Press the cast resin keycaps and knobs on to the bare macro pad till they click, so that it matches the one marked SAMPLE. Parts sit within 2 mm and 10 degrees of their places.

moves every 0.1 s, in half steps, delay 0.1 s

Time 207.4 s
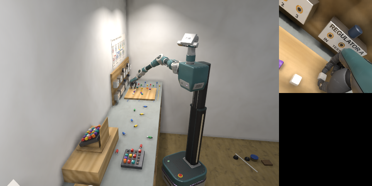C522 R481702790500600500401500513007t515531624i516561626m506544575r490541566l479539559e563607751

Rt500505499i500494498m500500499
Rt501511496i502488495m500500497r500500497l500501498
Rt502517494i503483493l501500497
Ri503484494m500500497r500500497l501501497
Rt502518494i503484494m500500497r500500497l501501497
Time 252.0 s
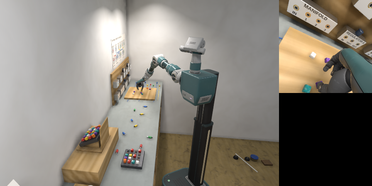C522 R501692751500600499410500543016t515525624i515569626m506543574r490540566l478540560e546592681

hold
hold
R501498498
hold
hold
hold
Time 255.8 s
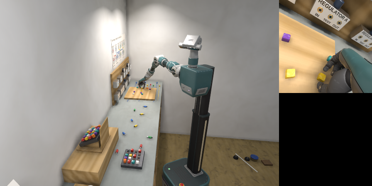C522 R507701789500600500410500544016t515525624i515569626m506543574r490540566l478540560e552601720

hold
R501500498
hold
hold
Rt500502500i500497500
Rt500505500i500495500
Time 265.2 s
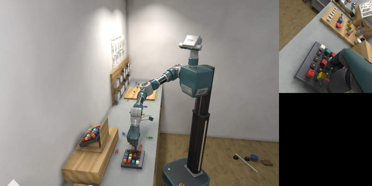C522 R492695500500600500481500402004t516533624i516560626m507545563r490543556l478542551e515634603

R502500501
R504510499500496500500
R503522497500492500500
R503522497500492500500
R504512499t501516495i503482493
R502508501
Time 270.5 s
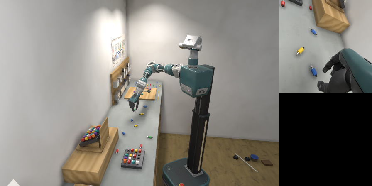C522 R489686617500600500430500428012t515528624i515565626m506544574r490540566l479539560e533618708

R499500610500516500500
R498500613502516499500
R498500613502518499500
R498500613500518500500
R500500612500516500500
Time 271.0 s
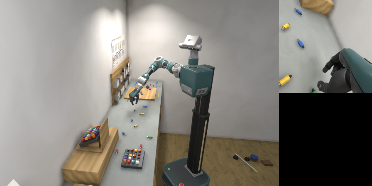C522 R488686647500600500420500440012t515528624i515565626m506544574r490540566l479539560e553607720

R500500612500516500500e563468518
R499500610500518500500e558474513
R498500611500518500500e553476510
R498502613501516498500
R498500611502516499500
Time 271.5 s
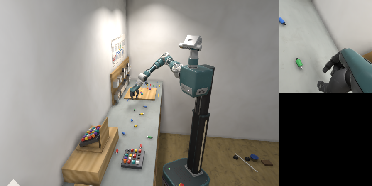C522 R487686677500600499412499453012t515528624i515565626m506544574r490540566l479539560e569599725

R498500611500518500500
R498498611500518500500
R498498611500516500500
R498500611500516500500
R496500611502516499500e518530505
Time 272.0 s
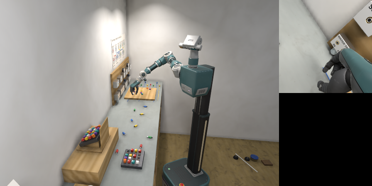C522 R486686707500600499406500467012t515528624i515565626m506544574r490540566l479539560e578596726

R498498611502516499500
R498498611500518500500
R498502611500518500500
R495506609502516499500
R495512609502516501500
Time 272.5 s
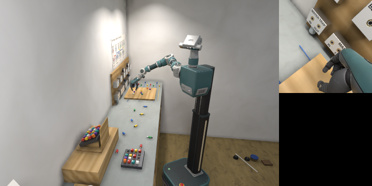C522 R486687737500600499402500482012t515528624i515565626m506544574r490540566l479539560e581602727

R495518607502518501500
R497526592502516499500
R497532571502512499500
R500530544502508499500
R502522520502506501500
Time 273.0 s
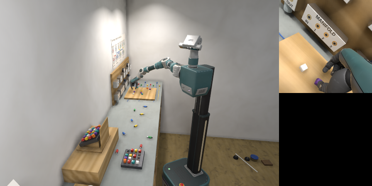C522 R484694762500600499400500495012t515528624i515565626m506544574r490540566l479539560e573611726

R503510503
R503502497500502500500
hold
hold
hold
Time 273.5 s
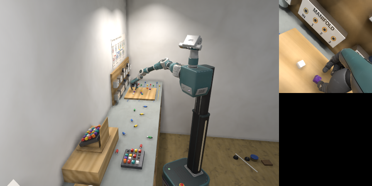C522 R484696764500600500400500497012t515528624i515565626m506544574r490540566l479539560e570612725

hold
R503496495
R502494493
hold
R504496493
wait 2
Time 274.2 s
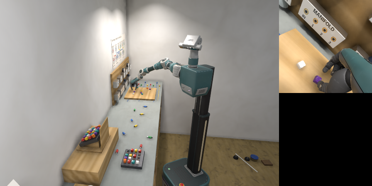C522 R485696763500600500400500497012t515528624i515565626m506544574r490540566l479539560e571612726

R505514496501506504500t500499500i499501500
R508528498500512508500t500497500i499503500
R508528498500510506500
R503520497501504502500
R501512496e491522498
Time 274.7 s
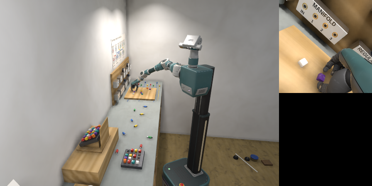C522 R485701763496600500400496503016t515525625i515568626m506544575r490540566l479539560e572614726

R501508496e497522497
hold
R505502496
hold
hold
R503498497
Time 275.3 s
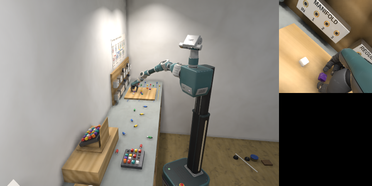C522 R485703763496600500400496503016t515525624i515568626m506544575r490540566l479539560e571617725

R503494497
hold
R503494495
hold
hold
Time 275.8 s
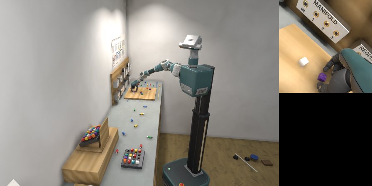C522 R485702763496600500400496503016t515525624i515568626m506544575r490540566l479539560e572616725

Rt500504500i500495500
Rt500506500i501493500
Rt500506500i501492500
Rt500505500i501492500
Rt500504500i501493500
Rt500502499i500495498
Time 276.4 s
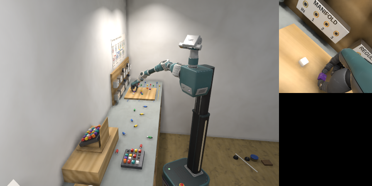C522 R485702763496600500400496503007t515530625i516561626m506544575r490540566l479539560e572616725

Rt500506498i501493497m500500497r500501498l501501498
Rt501507498r500500497l501500497
R503496495t501509498i501493498m500500497r500500497l501500497
R503490495m500500497r500500497l500500497
R503482495
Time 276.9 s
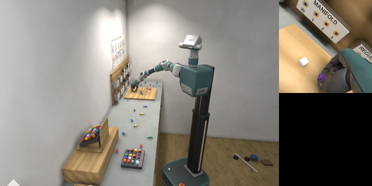C522 R485702763496600500400496503006t515530624i516559626m506544572r490540563l479539557e572616725

R503470495i501492498m500500497r500501497l500501498
R503464495
R503474495m500500497l500501499
hold
hold
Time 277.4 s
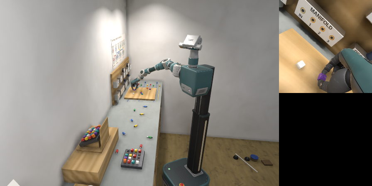C522 R485696763496600500400496503006t515531625i516559626m506544568r490541560l479540554e574613726

R501496498
hold
R503494495
R502482485500502500500
R500468469
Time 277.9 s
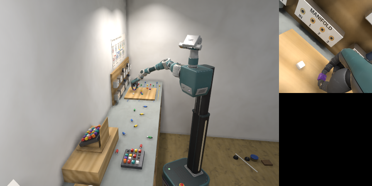C522 R485696763496600500400496503006t515531625i516559626m506544567r490541560l478541554e575613726

R497462438501502502500
R496462410
R495468393501502504500
R495478391
R497490405499502502500
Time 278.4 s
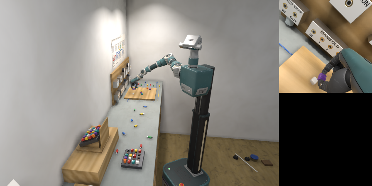C522 R484687744494600501400494505006t515531625i516559626m506544567r490541560l478541554e580601727

R497496422499502502500e479458491
R499498430e477470492
R499498430e491488496
R501498427499502502500e507516504
R499498428e517530508
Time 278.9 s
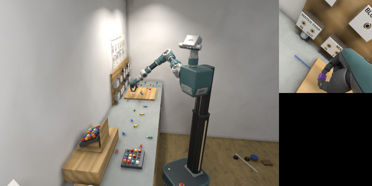C522 R482686725493600501400493505006t515531625i516559626m506544567r490541560l478541554e576590724

R500498425501502504500
R502500410
R502498394501502504500
R501498385501502504500
R503498385501502504500
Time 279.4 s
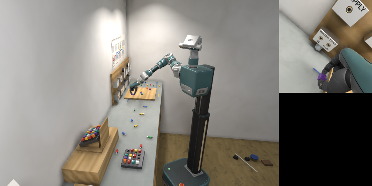C522 R482686702490599501401490507006t515531625i516559626m506544567r490541560l478541554e579599726

R505500384
R505498384501502502500
R506500386501502504500
R508498386
R510500385501500504500
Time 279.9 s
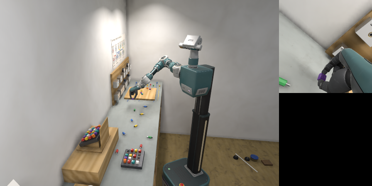C522 R483686672487599502401487509006t515531625i516559626m506544567r490541560l478541554e567606725

R510500385
R512500385499502502500
R512498387499502502500
R512498387501502504500e394520432
R512498387501502504500e394520417
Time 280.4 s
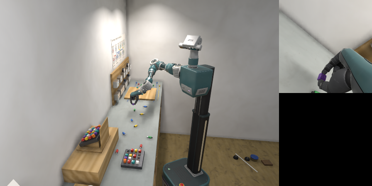C522 R485686642485599502402485510006t515531625i516559626m506544567r490541560l478541554e542612715

R512498385501502504500e398518408
R514500386501502502500
R515498388501502504500
R515498388
R516500387501500504500e438514380
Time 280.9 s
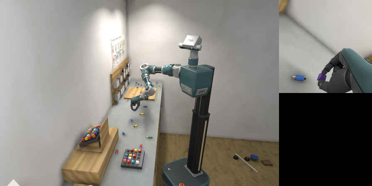C522 R487686612482598503402481512006t515531625i516559626m506544567r490541560l478541554e516618690

R514498386501502504500e447510376
R514498386501502504500e459514376
R514500386501502502500e473522381
R515500388499502504500e482518384
R515498388e493516384
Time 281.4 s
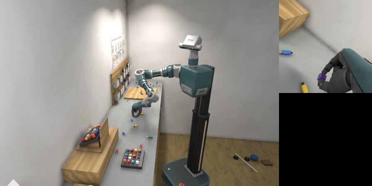C522 R490686583479598504403479513006t515531625i516559626m506544567r490541560l478541554e504623657

R514498386501500504500e501514384
R512498387501500504500e508512388
R512498387499502504500e517512389
R513498389499502504500e524512394
R514500386e532510391
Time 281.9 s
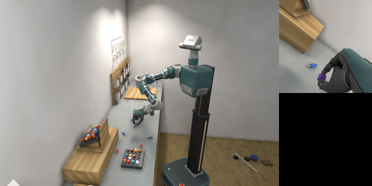C522 R492686553476597505404476515006t515531625i516559626m506544567r490541560l478541554e504626627

R512504387499500504500e539510394
R510508387499502504500e551526399
R509512392499502504500e562542408
R509516406e562540423
R507520428499500502500e558538438
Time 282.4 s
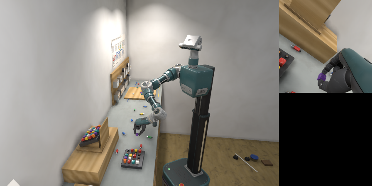C522 R495688524474596506405474516006t515531625i516559626m506544567r490541560l478541554e516632600

R504520455e541528462
R502516479499500502500
R498508494
hold
hold
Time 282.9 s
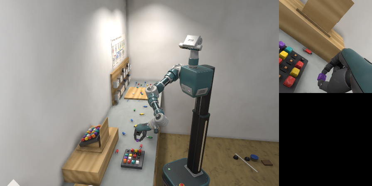C522 R495692515473596506405472516006t515531625i516559626m506544567r490541560l478541554e525637590

hold
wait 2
R502500506
R500502506
hold
hold
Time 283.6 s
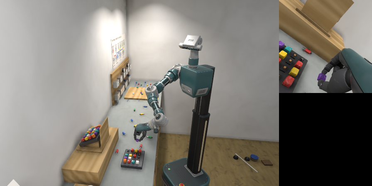C522 R495692516473596506405472516006t515531625i516559626m506544567r490541560l478541554e525638591

R502498501
hold
B503504500
B509514500
B518528500
B525540500
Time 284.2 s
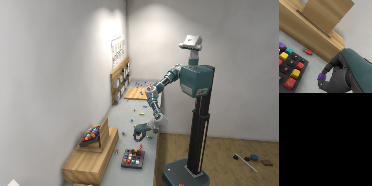C522 R494692513473596505405472517006t515531625i516559626m506544567r490541560l478541554e524638589

B529547500
B530549500
B528545500
B522535500
B514522500
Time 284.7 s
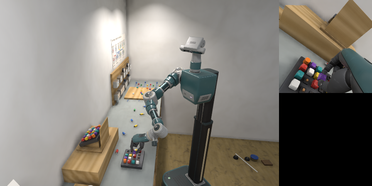C522 R490693484473596506405472516006t515531625i516559626m506544567r490541560l478541554e520638562

hold
hold
hold
hold
hold
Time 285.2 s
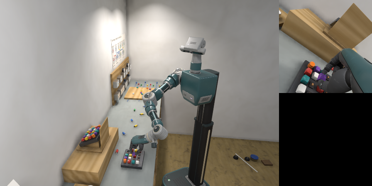C522 R489692482473596506405472517006t515531625i516559626m506544567r490541560l478541554e519638556

hold
hold
hold
hold
R502502501
R504524501
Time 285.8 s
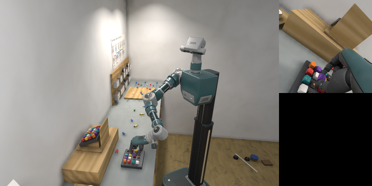C522 R489692481473596506405472516006t515531625i516559626m506544567r490541560l478541554e519638555

R508544500
R506538500e518530499
R504518501e513526503
R501508502
R501508502
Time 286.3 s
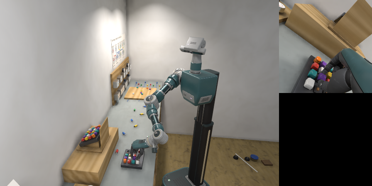C522 R490699480473596506405473516006t515531625i516559626m506544567r490541560l478541554e522643555

hold
hold
hold
Rt501504499i501496499
Rt501500500i500501500
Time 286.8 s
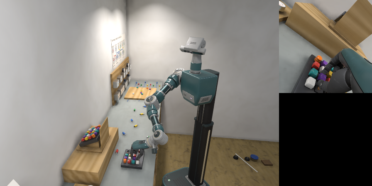C522 R490700481473596506405472516006t515531625i516559626m506544567r490541560l478541554e523644555

Rt500499500
Rt500498500i500502500
Rt500498500i500503500
Rt500497500i499504500
R502500501t500494500i499509500m500500502r500500502l500500502
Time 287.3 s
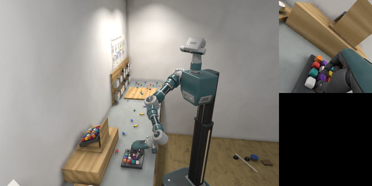C522 R490700481473596506405472516008t515529624i516559626m506544567r490541560l478541554e523644555

Rt500494500i499510500m500498504r500499503
Rt500493500i499510500m500499504r500498503l500500503
Ri499510501m500500505r500499503
Rt500492501i498510501m500500502l500500502
Rm500500502r500500502
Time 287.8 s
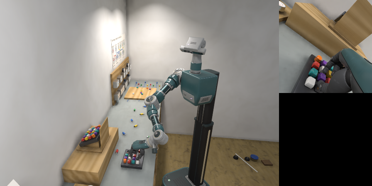C522 R490700481473596506405472516010t515528623i516563624m506543572r490539564l478540557e523644555

Rt500491502i498510502m500500502r500500502
Ri500499501r500501502l501499502
Rt499492501i500495500
Rt499492501i501494499l500499501
Rl500499500
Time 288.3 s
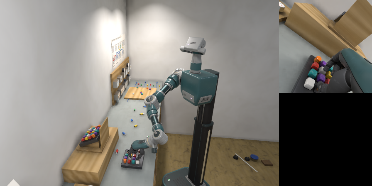C522 R490700481473596506405472517015t515526624i515569626m507543574r490540566l479540560e523644555

R506502500i500498500
R508498500
R510492499499498496500
R508486500496498487500t499492501
R506484500495500474500
R506482500495500468500t500503500
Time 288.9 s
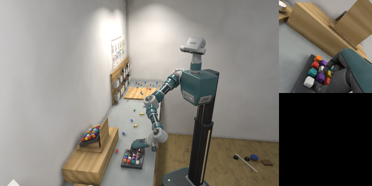C522 R491698480479598504404479516020t515519625i515566625m507543574r490540566l479539560e522643556

R509486502494498464500t500508500e481488516
R513490501492498465500t500509500e479482514
R511494501494498472500e482482511
R508496500
hold
